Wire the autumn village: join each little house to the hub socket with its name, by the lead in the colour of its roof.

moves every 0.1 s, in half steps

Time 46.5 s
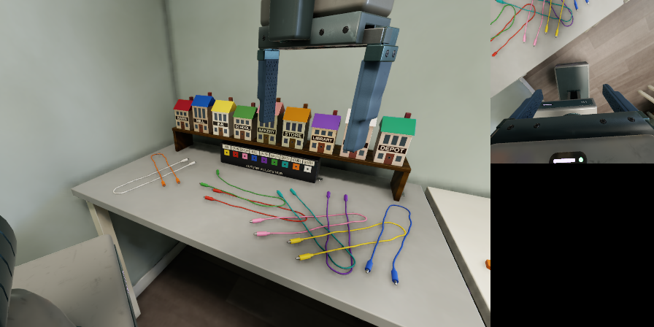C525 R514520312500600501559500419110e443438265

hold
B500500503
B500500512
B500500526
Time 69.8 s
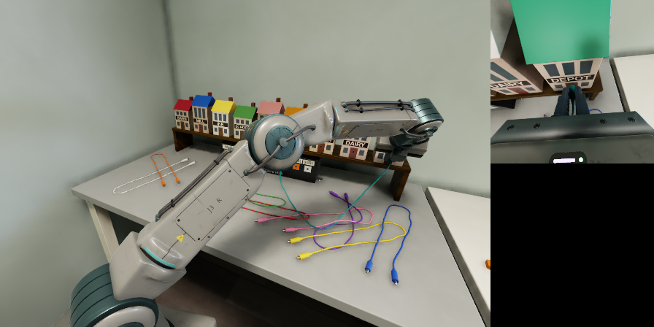C525 R613571411532569564590500456010e510537348

R497500500
R497500500500498500500
R497500500
R499500498
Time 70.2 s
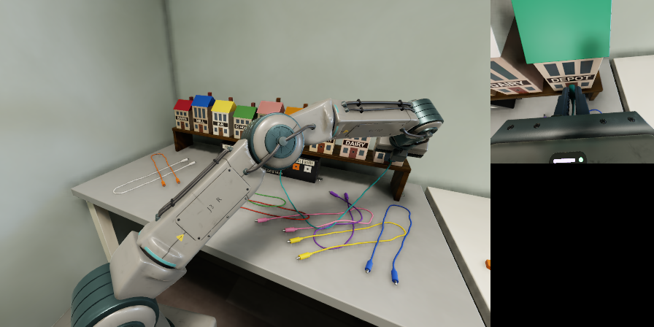C525 R613571411532569565590499456010e510536348

R499500498501500502500
hold
hold
hold
R497500500498500501514
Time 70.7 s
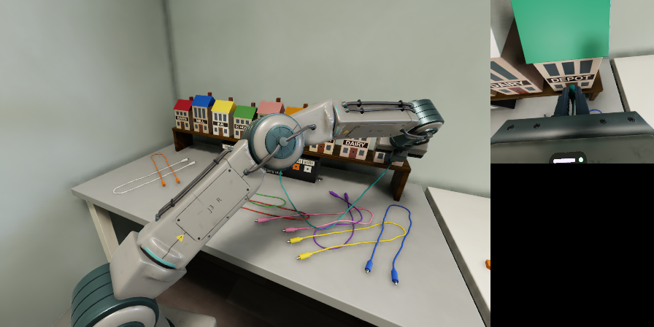C525 R613571411532569565590500456010e510536348

hold
R499500498
hold
R499498498
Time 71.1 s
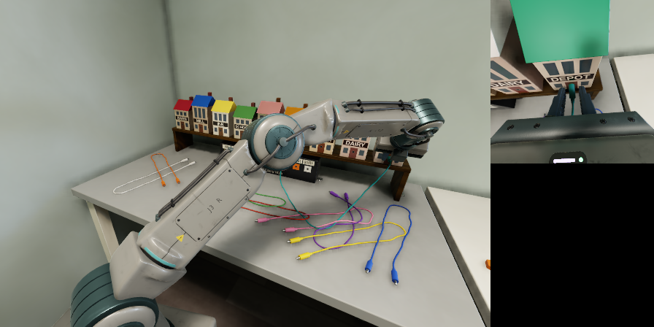C525 R613572411532570565590500456024e510537348

R493488490500496500500
R486476483499488498500
R473462472497480500500
R458452471498472501500e497484478
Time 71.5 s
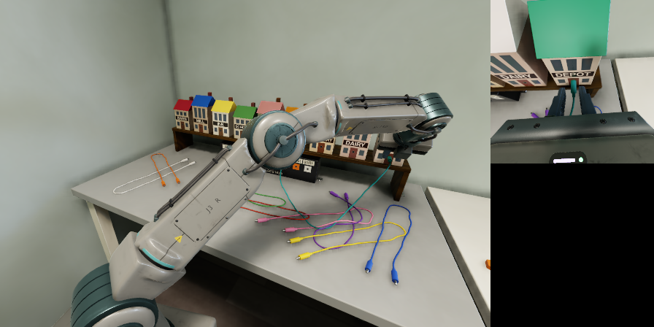C525 R610567407527570566593499463024e510534345

R438448477497468502500e485474481
R421456492497466502500e471464486
R409476510496466501500e461462496
R411504526496468501500
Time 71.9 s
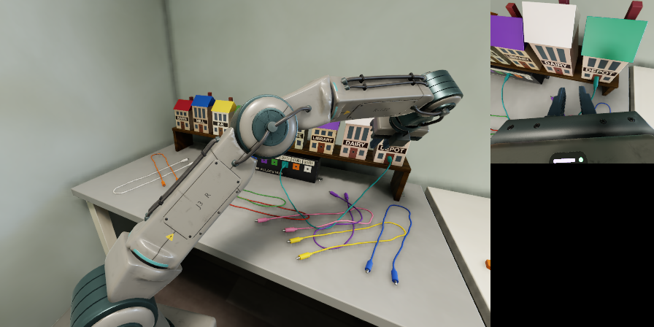C525 R594558405510572569599499487024e504527342

R422536535496468501500
R438560533496466501500
R456580531497466502500
R470590523496468501500
